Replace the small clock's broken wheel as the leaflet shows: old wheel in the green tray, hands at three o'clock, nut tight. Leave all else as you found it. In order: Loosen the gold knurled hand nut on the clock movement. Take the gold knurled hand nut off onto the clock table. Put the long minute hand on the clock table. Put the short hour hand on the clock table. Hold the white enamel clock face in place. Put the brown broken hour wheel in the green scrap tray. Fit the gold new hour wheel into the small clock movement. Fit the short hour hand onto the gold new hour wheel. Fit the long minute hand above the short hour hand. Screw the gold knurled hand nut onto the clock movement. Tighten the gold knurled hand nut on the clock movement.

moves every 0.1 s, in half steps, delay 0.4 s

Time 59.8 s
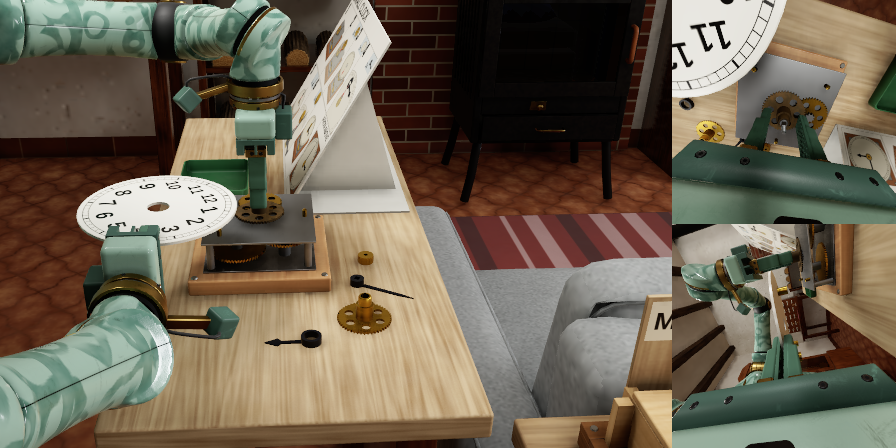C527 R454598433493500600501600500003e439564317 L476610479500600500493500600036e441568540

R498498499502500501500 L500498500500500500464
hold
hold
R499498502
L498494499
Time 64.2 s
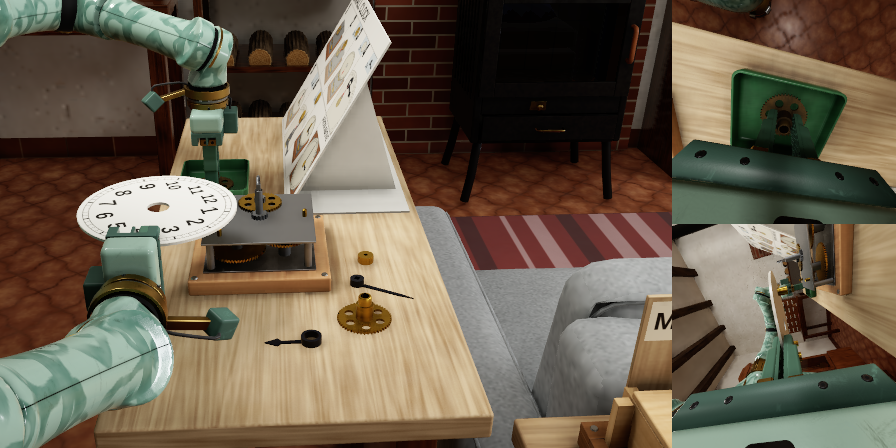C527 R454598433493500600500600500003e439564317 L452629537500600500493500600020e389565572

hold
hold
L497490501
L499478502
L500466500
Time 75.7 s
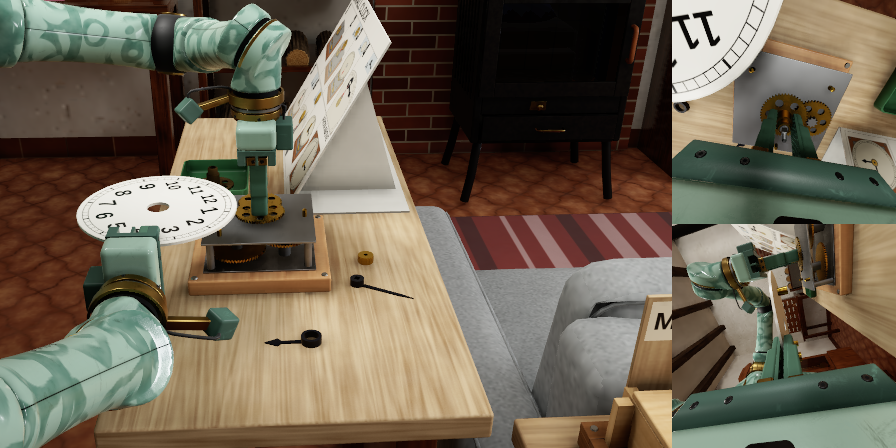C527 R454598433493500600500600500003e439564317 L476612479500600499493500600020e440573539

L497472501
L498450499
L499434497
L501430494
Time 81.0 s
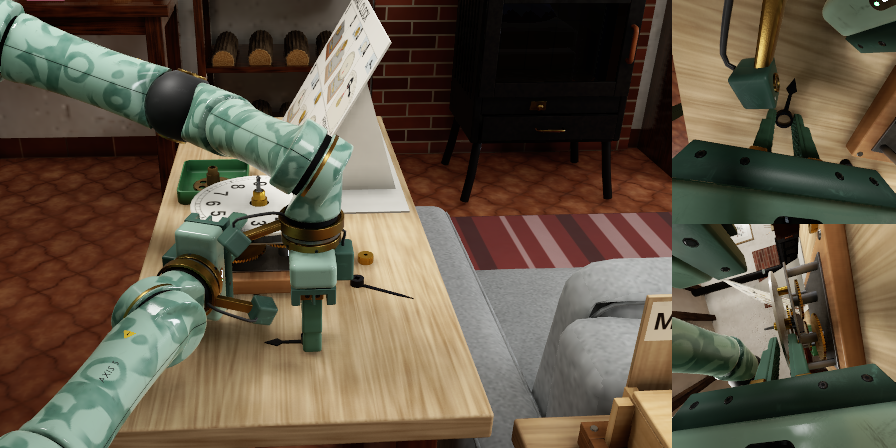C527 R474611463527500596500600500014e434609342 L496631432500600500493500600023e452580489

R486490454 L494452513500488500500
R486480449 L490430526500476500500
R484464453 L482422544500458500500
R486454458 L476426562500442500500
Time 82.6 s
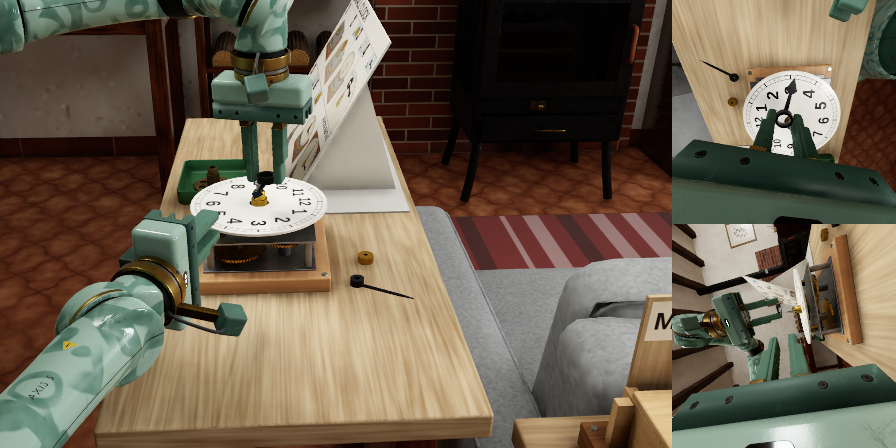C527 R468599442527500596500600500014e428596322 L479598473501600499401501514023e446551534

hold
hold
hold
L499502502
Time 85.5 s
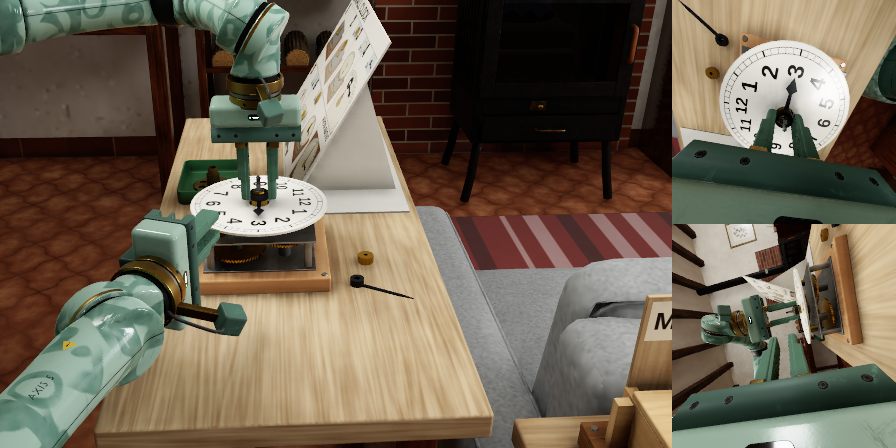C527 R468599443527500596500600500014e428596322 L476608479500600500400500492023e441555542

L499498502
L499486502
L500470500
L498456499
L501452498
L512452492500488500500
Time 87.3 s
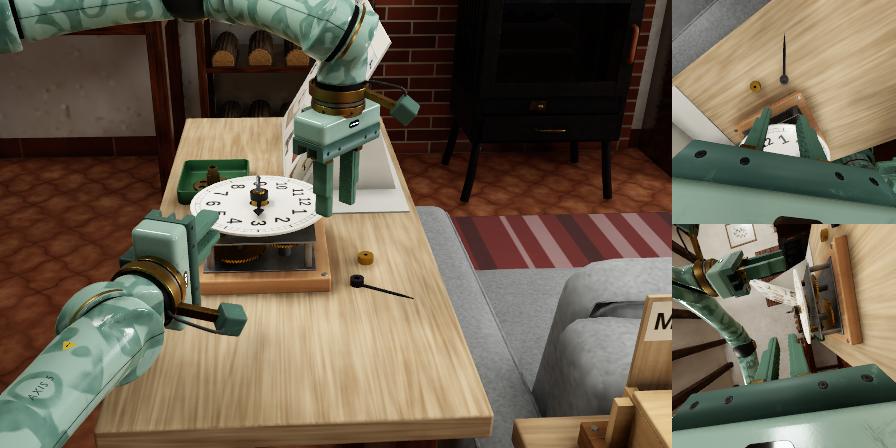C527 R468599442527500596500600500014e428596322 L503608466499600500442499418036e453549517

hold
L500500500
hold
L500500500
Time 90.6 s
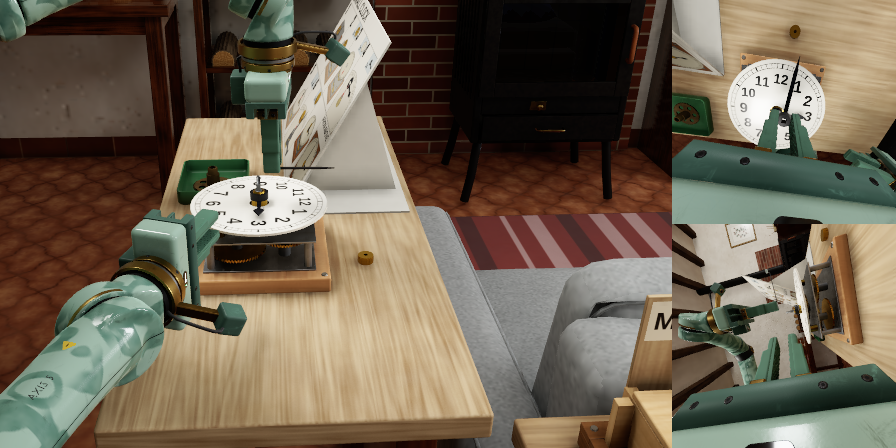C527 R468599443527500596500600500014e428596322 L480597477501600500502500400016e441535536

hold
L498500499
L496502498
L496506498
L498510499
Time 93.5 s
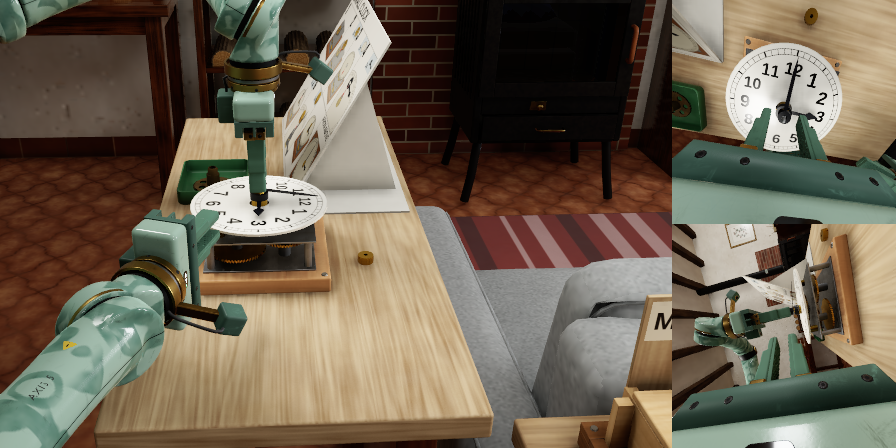C527 R468599443527500596500600500014e428596322 L476602479500600500507500400036e439538540

L589526497
L589540499
L580556499501500498500
L569568499
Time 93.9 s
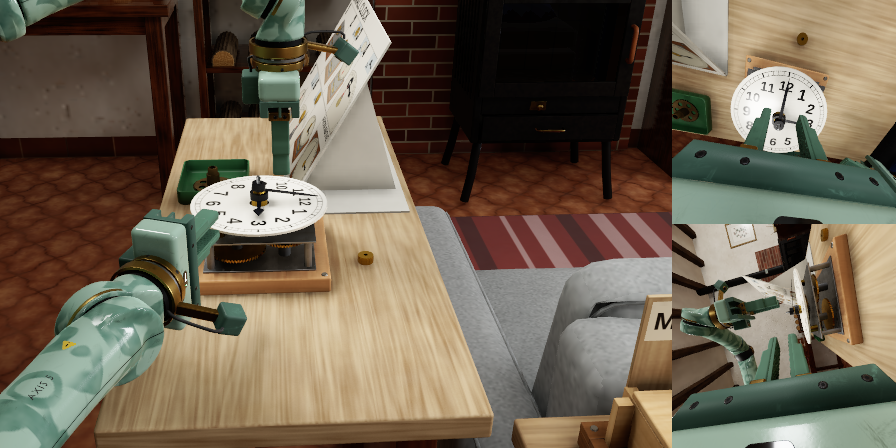C527 R468599443527500596500600500014e428596322 L486597479500600500507500400036e441535537

L553578500
L538584500
L520570500
L506552501
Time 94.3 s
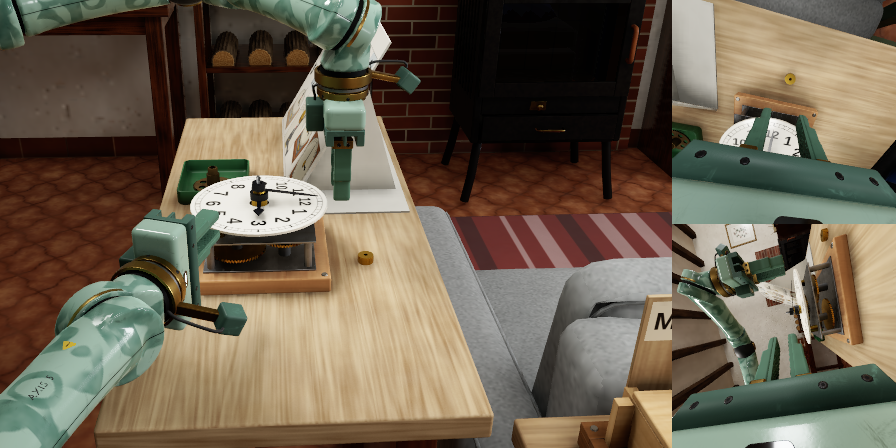C527 R468599443527500596500600500014e428596322 L505607478499600500507500400036e449544525

L500528500501500498500
hold
hold
L500498500
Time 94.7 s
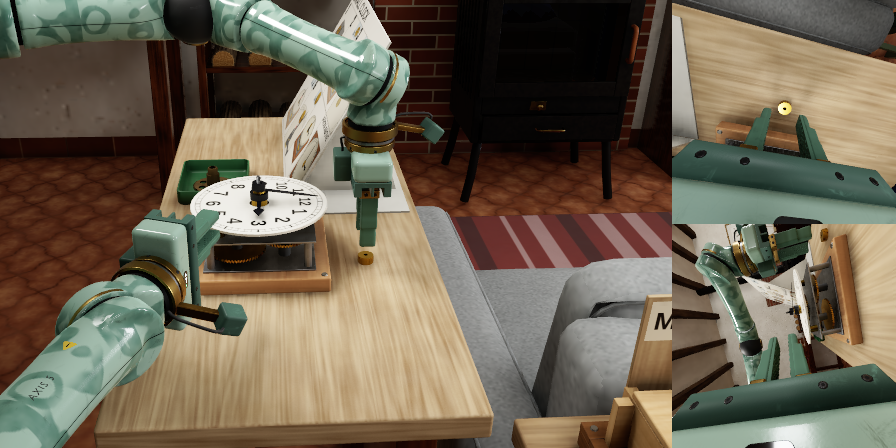C527 R468599443527500596500600500014e428596322 L512623478499600500507500400036e453555517

hold
L500500500
L500510500
L500520500
L500522500
L498522499
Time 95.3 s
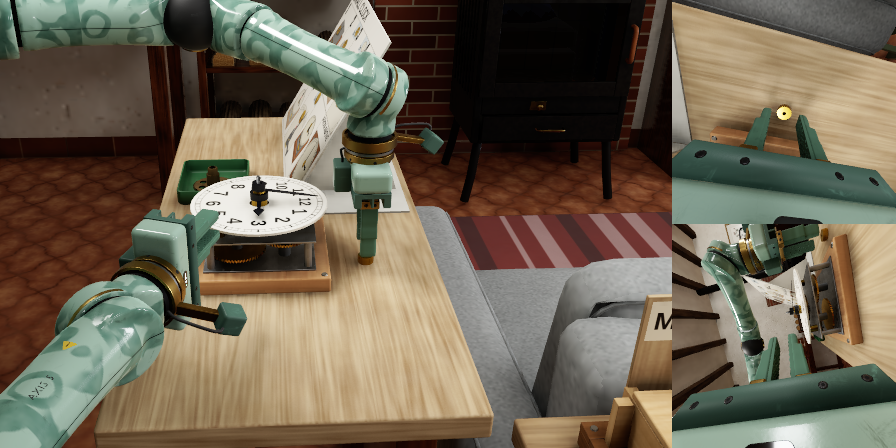C527 R468599443527500596500600500014e428596322 L512626478500600500507500400036e453557517

L498512499
hold
hold
L499500502498500499464
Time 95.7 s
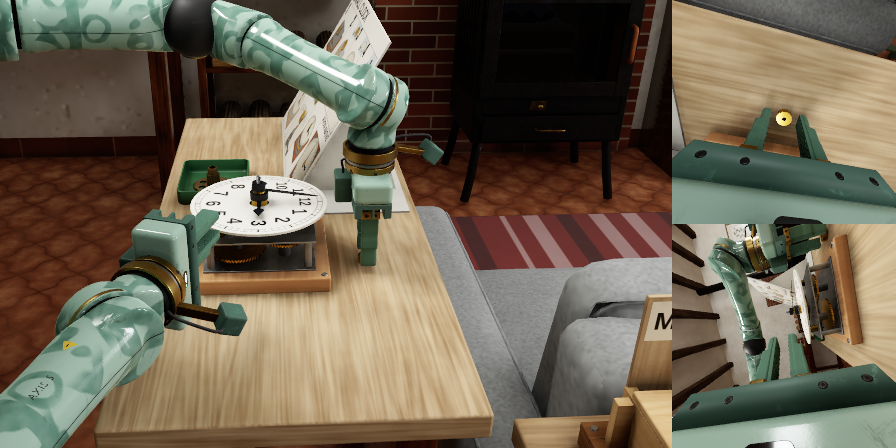C527 R468599443527500596500600500014e428596322 L513630478500600500507500400036e453560516

hold
hold
L498500499
L498498499
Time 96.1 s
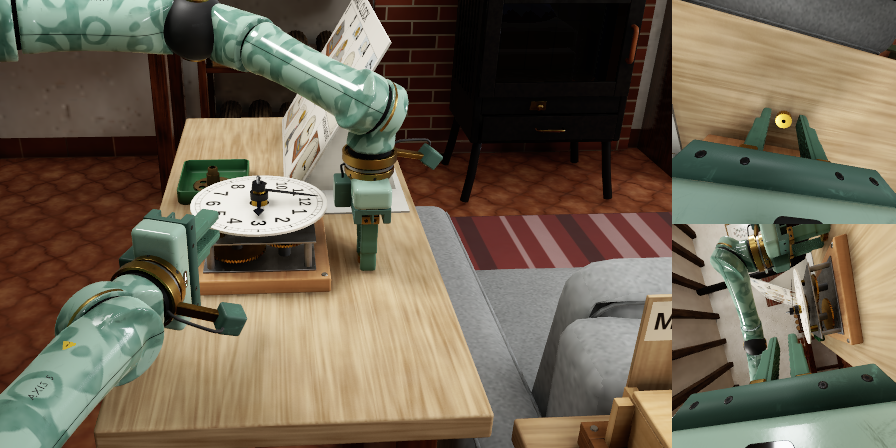C527 R468599443527500596500600500014e428596322 L513631478500600500507500400031e453561516

L498490499
L500478500
L497458501500496500500e501468503
L494438499500492500500
L487430499500488500500
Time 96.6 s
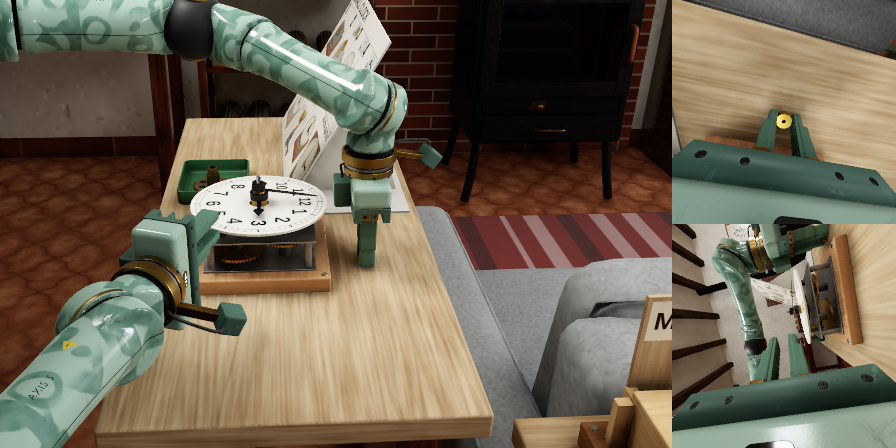C527 R468599443527500596500600500014e428596322 L512631478500600500507500400020e453561517

L480432500500482500500
L473434501500472500500
L467436500499464502500
L462442502499458502500
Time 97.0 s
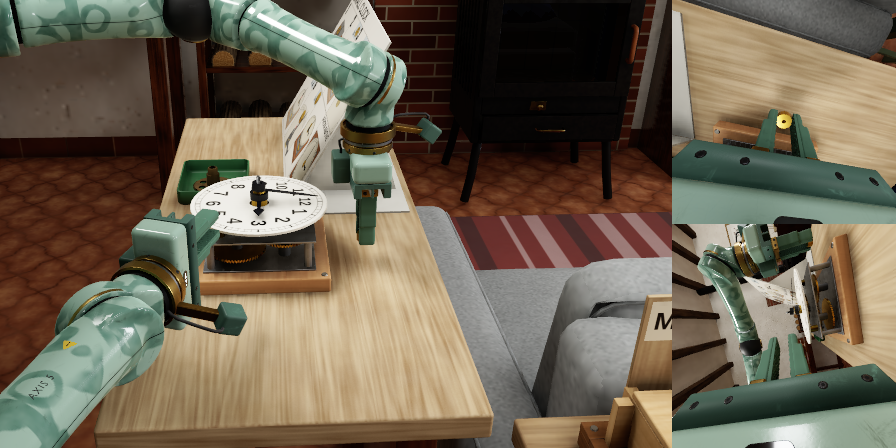C527 R468599443527500596500600500014e428596322 L512621478501600500511499401020e453555518

L457448502500454500500
L453456502500450500500
L452460500499448502500
L449466501499446502500
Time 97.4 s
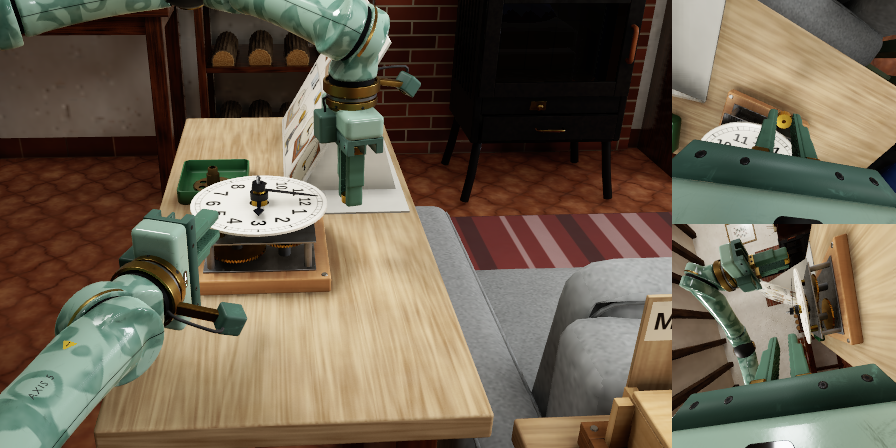C527 R468599443527500596500600500014e428596322 L505607478501600499534499406020e450544523

L448472502500444500500
L447478500500442500500
L447484500500442500500
L448494502499444502500
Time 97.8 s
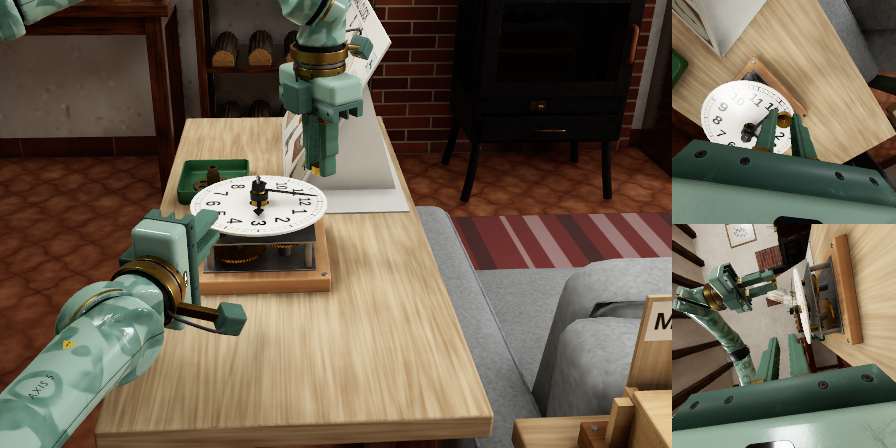C527 R468599443527500596500600500014e428596322 L495598479501600500566499425020e445534529

L448504502499444502500
L460518501500456500500
L474526499500472500500
L487518500500486500500
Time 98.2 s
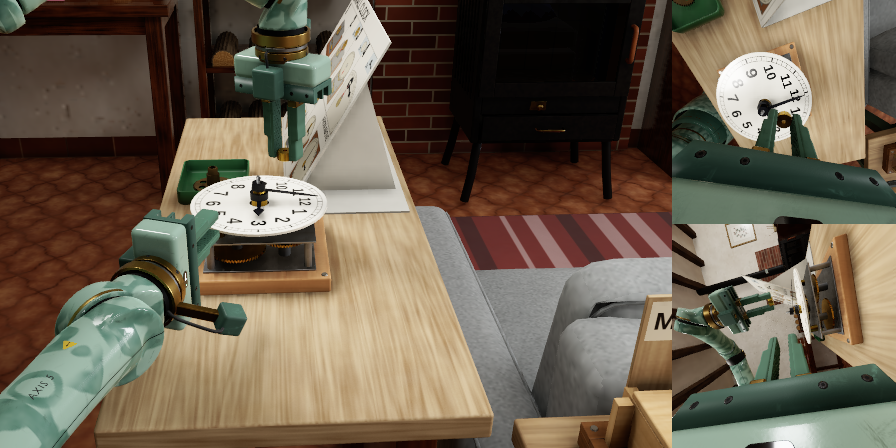C527 R468599443527500596500600500014e428596322 L484594479501600500592499460020e439525533

hold
hold
hold
hold
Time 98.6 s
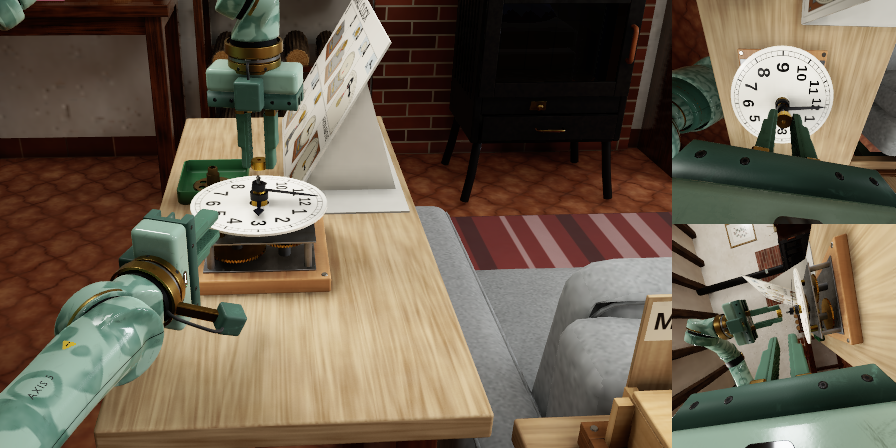C527 R468599443527500596500600500014e428596322 L476598479500600500599500488020e436521535

L500502500
L499506497
L499508497
L500510500497500501500
L500508500
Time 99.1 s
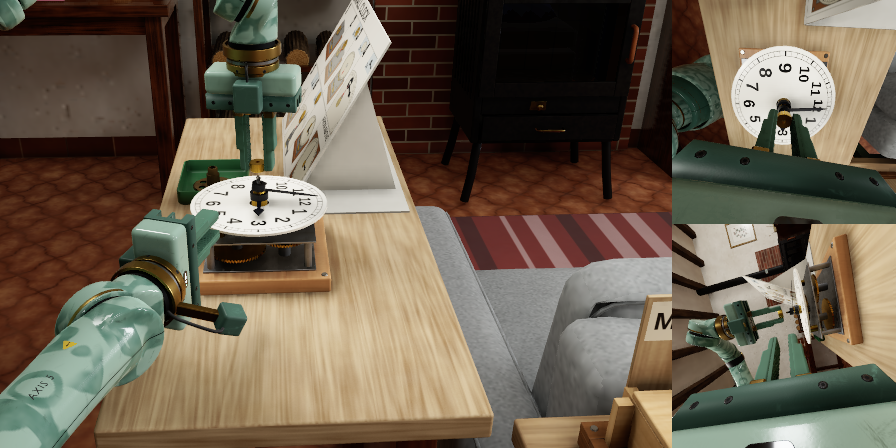C527 R468599443527500596500600500014e428596322 L476598479500600500599500489020e436521535

L498506499500500500500
L498504499
L500506500
L500504500
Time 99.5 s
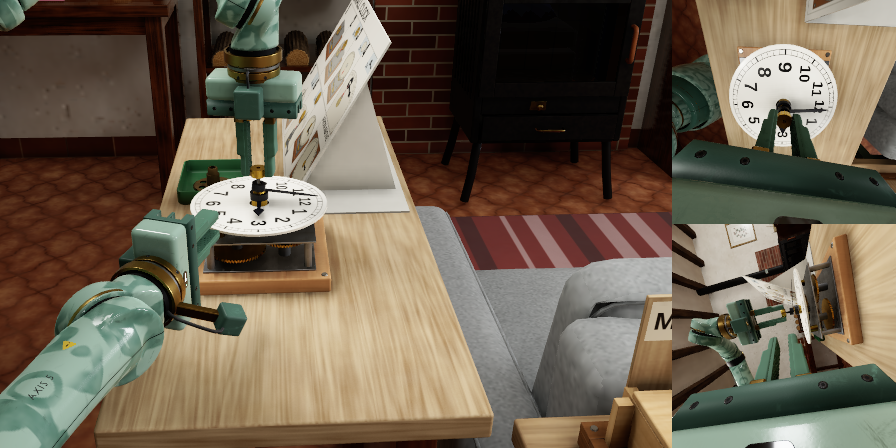C527 R468599443527500596500600500014e428596322 L476600479500600499599500489020e437522535

L500504500
hold
hold
L500500500500546500500
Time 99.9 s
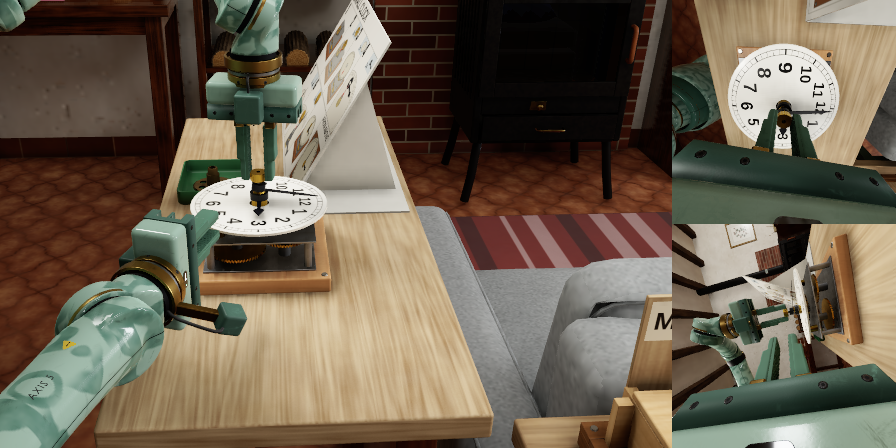C527 R468599443527500596500600500014e428596322 L476602479500600500599500488020e437523535

L500500500500590500500
L500500500500604500500
L498502499500606500500
L498502499500606500500
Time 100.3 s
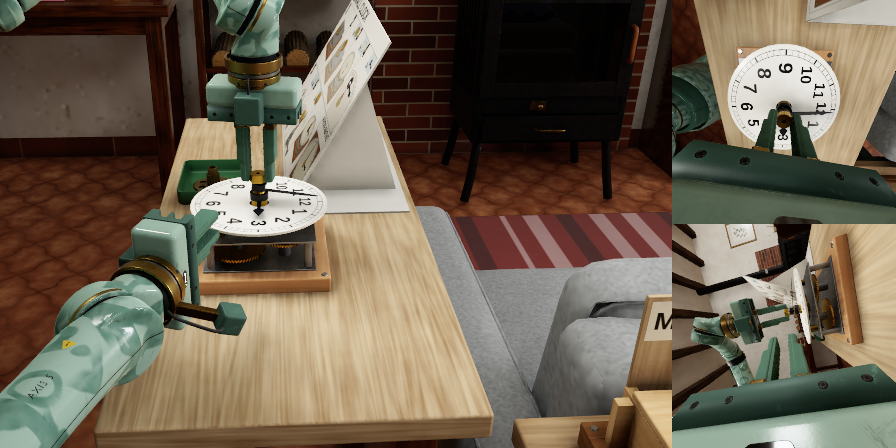C527 R468599443527500596500600500014e428596322 L476602479500600500599500484020e437523535

L498502499501606503500
L498502499501606503500
L498502499501606503500
L498502499502608501500
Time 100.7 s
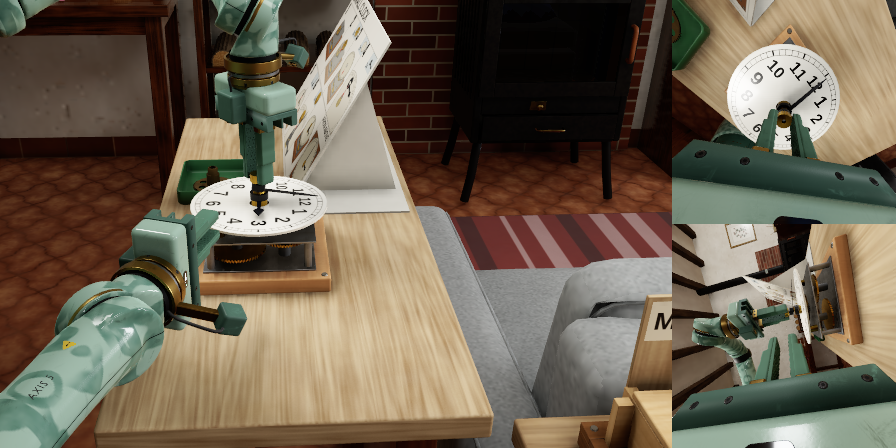C527 R468599443527500596500600500014e428596322 L476602479500600500558499418020e438530538

L498502499500606500500
L498502499501606503500
L499502502502606501500
L499502502500606500500
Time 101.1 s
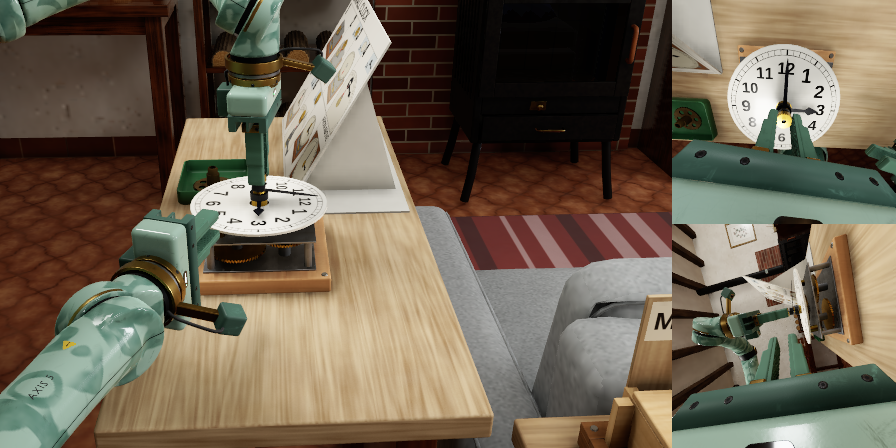C527 R468599443527500596500600500014e428596322 L476602479500600500481500402020e439538540

L499502502500606500500
L499502502502606501500
L500502500502606501500
L500504500499608502500
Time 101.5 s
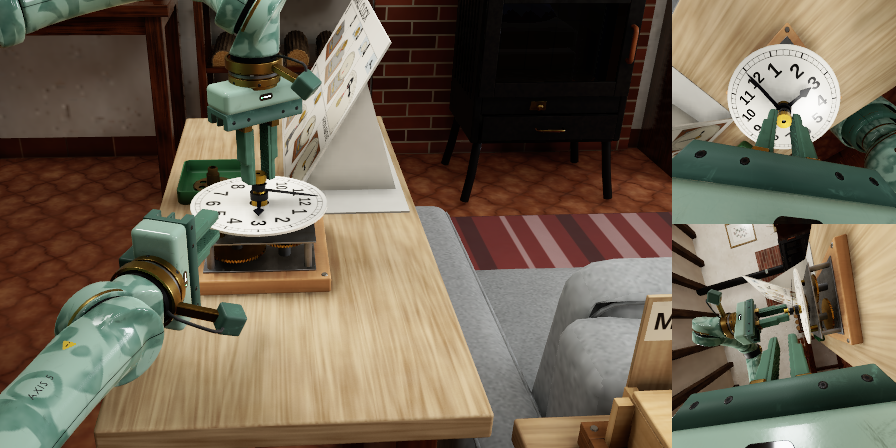C527 R468599442527500596500600500014e428596322 L476602479500600500416500446020e440544541

L500504500499606502500
L500504500502604501500
L500504500502606501500
L502504501500606500500
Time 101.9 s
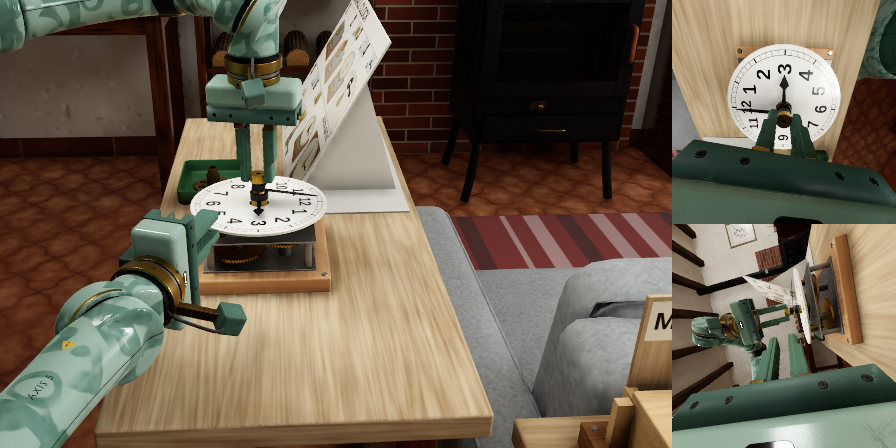C527 R468599443527500596500600500014e428596322 L476602479500600500403500524020e441551541

L502504501500608500500e501544494
L502504501500608500500
L502504501499606502500
L503504499500608500500
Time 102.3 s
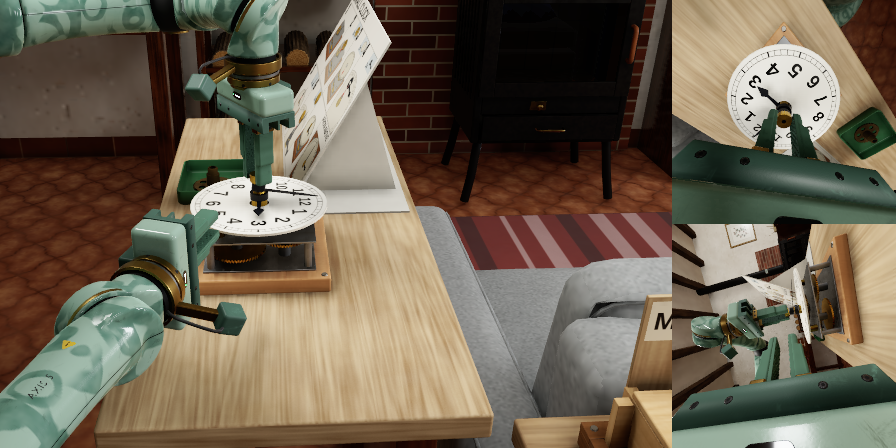C527 R468599443527500596500600500014e428596322 L476602479500600500449500586020e441557541

L503504499500606500500
L503504499500606500500e500518496
L501504498500604500500e500508500
L501504498500606500500e501510498
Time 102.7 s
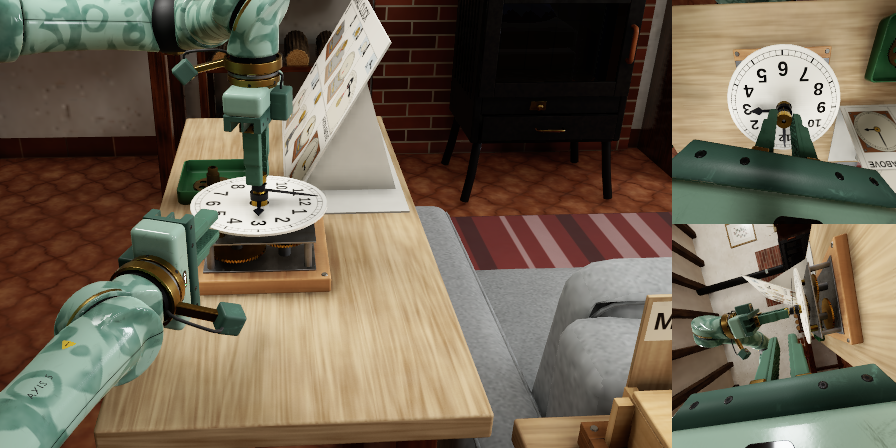C527 R468599443527500596500600500014e428596322 L476602479500600500528500596020e442565539

L501504498500606500500
L501504498500608500500
L501506498500600500500
L501506498500562500500
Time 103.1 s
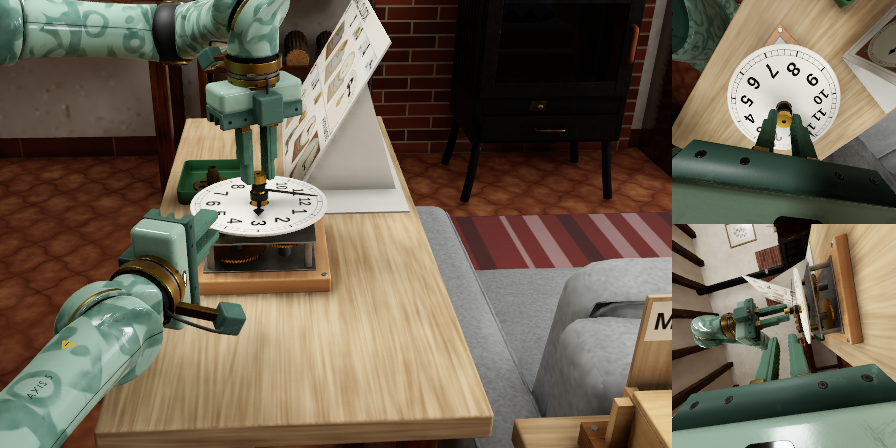C527 R468599443527500596500600500014e428596322 L476602479500600500589500547020e442569538

L501506498499522502500
hold
hold
L500500500
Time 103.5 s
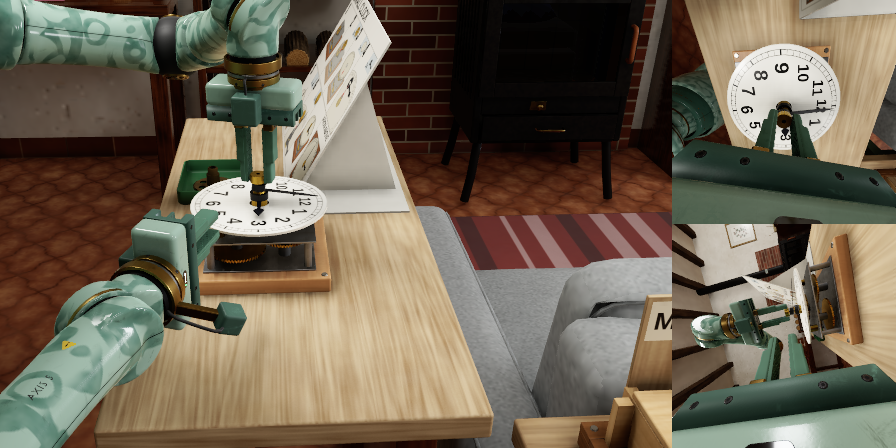C527 R468599443527500596500600500014e428596322 L476602479501600500597499474020e442574537

hold
hold
hold
hold
hold
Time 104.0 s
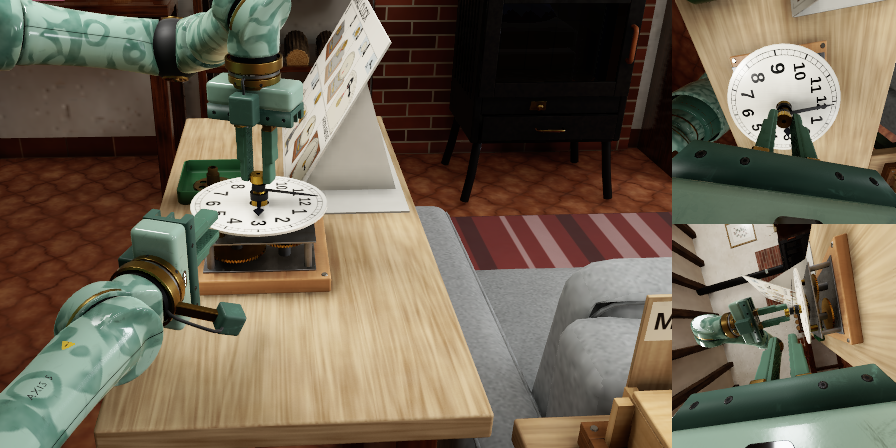C527 R468599443527500596500600500014e428596322 L476602479500600500595500470020e442574536

hold
hold
L500500500500500500511
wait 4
L498500499500472500500
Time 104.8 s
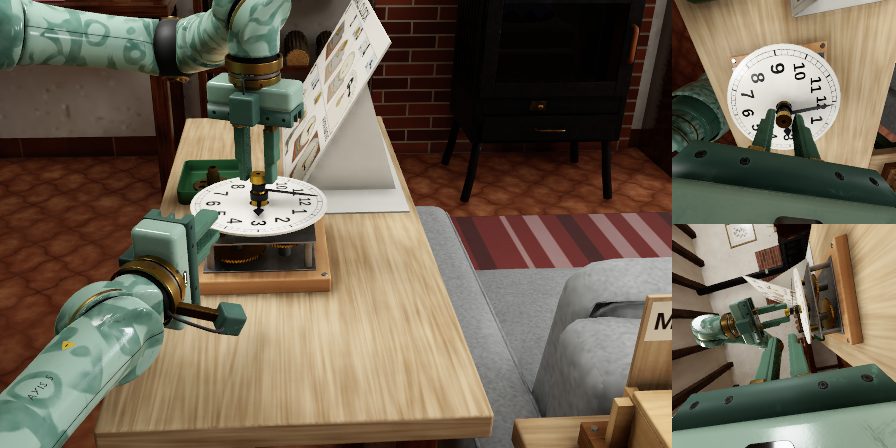C527 R468599443527500596500600500014e428596322 L476602480500600500595500470031e442574536

L499502497500428500500
L501502498501402498500
L500500500501394498500
L497498501499396497500e497472512
L497498501498396499500
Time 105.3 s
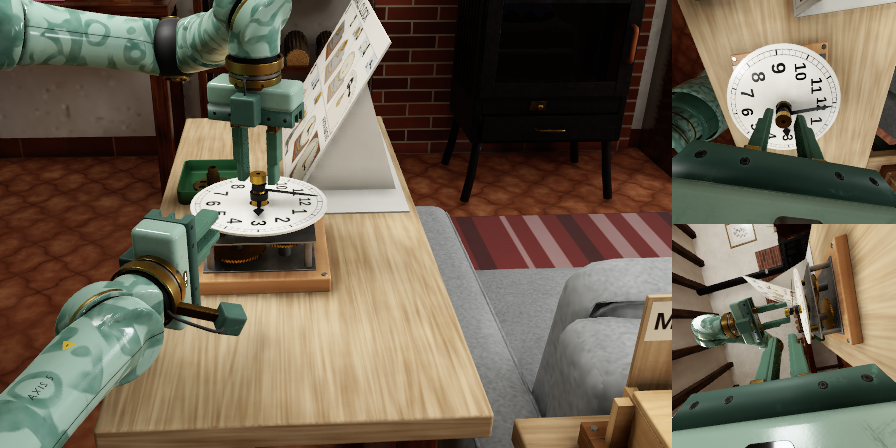C527 R468599443527500596500600500014e428596322 L476602479500600500598500478031e442574537

L498500499500394500500
L500498500500394500500
L500498500499396497500
L499498502501394498500
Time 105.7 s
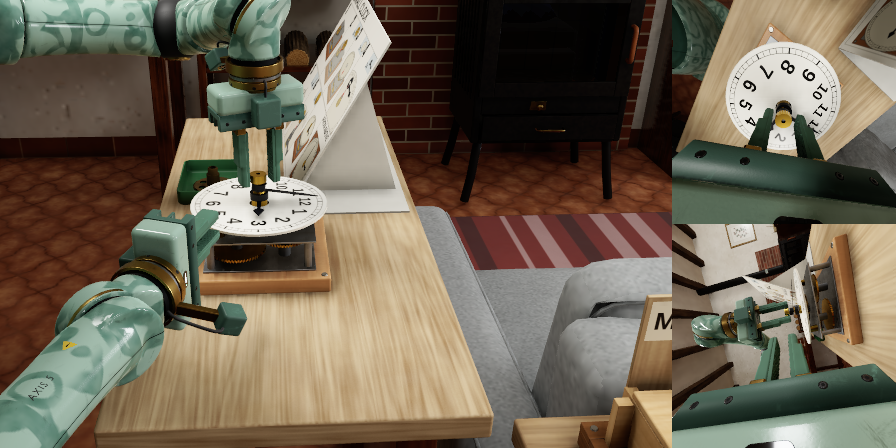C527 R468599443527500596500600500014e428596322 L477602479501600500585499553031e442567539

L498498499500394500500
L498498499498396499500
L498498499498396499500
L499498502500396500500
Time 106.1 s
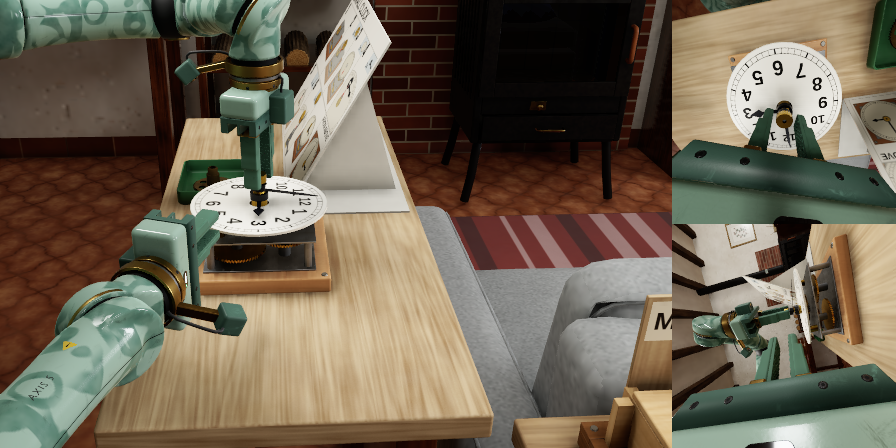C527 R468599443527500596500600500014e428596322 L477603479500600500521500598031e441559541

L500498500500394500500
L498498499501396498500
L498498499501396498500
L498498499500396500500
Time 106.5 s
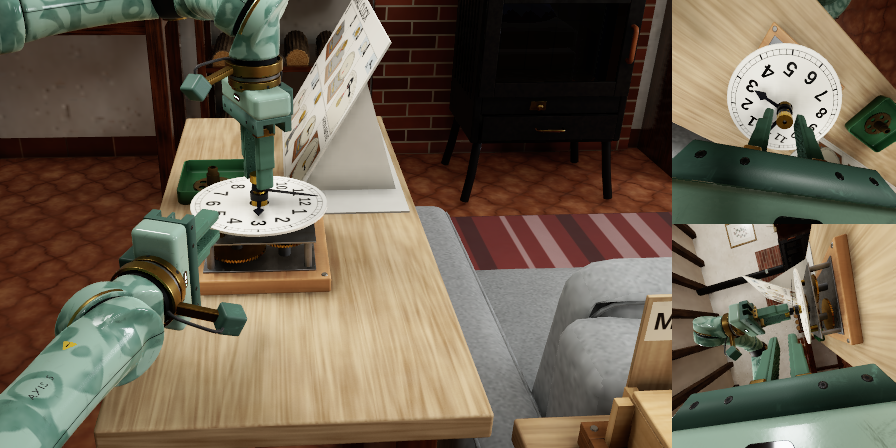C527 R468599443527500596500600500014e428596322 L476603479500600500444500583031e441552542

L500498500498396499500
L500498500498394499500
L497498501500396500500
L498498499500394500500
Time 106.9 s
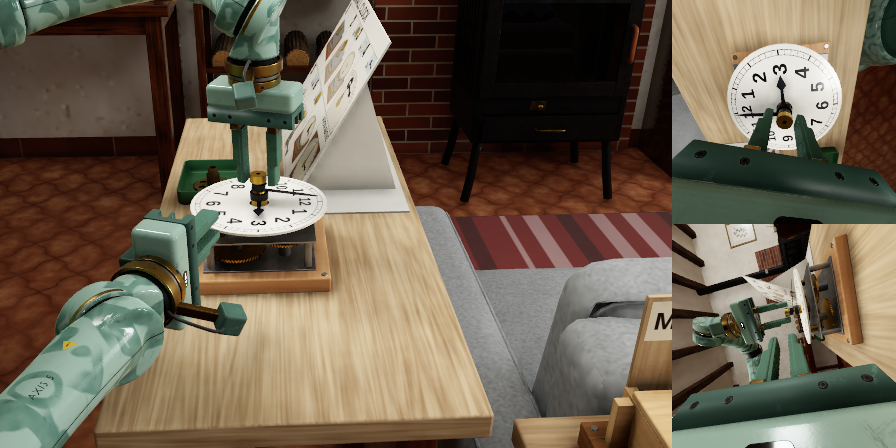C527 R468599443527500596500600500014e428596322 L476602479500600500401500516031e440544541

L498500499500394500500
L498500499500396500500
L500498500499396497500
L500498500499394497500
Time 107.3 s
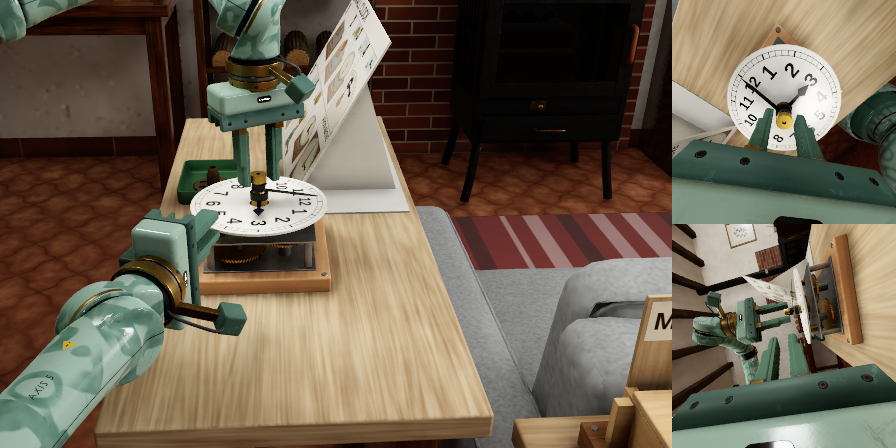C527 R468599443527500596500600500014e428596322 L476602479500600500420500440031e440537540

L498498499500396500500
L498498499500396500500
L498498499499394497500
L498498499499396497500
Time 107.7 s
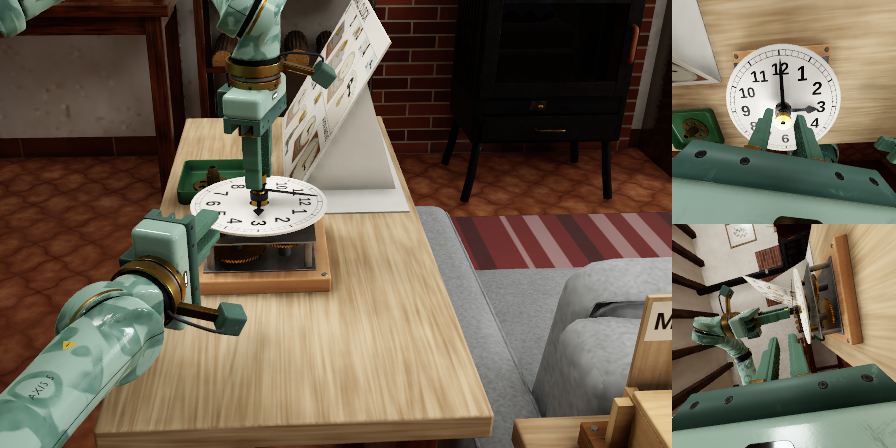C527 R468599443527500596500600500014e428596322 L476603479500600500488500401031e439530538

L500496500498394499500
L500498500498394499500
L500498500501422498500
L497498501500466500500
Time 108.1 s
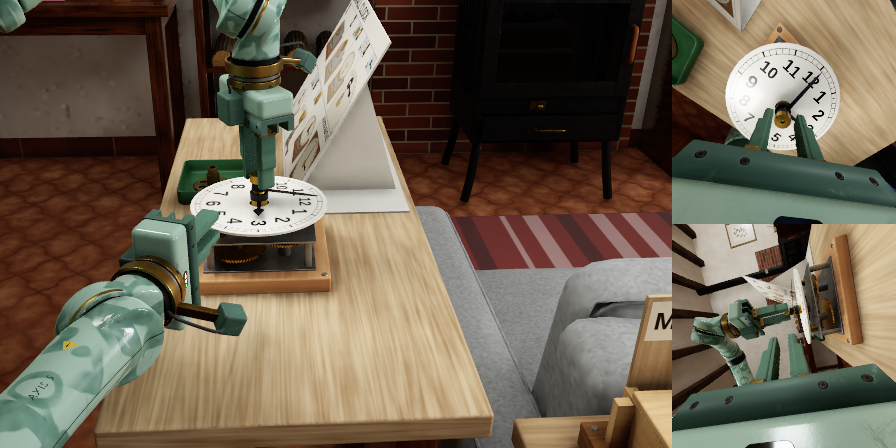C527 R468599443527500596500600500014e428596322 L476603479500600500563500423031e437523534

hold
L500498500500500500500
L500498500
L500498500501502498470
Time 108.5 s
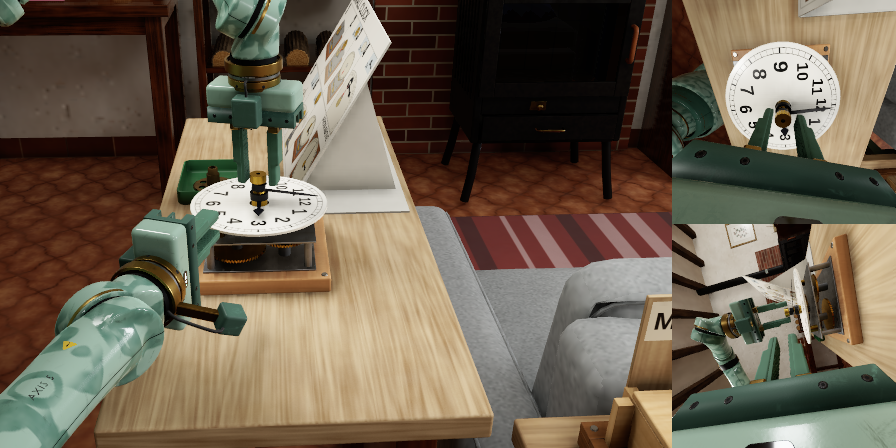C527 R468599443527500596500600500014e428596322 L476603479500600500599500484031e436515529

hold
L498500499500500500500
hold
hold
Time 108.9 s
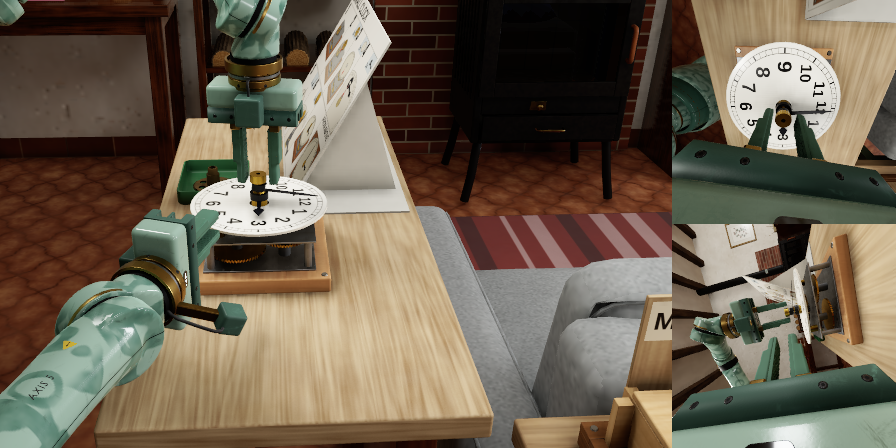C527 R468599443527500596500600500014e428596322 L476602479500600500599500487031e436515529

L500500500500528500500
L500500500500572500500
L500500500500598500500
L500500500499606502500
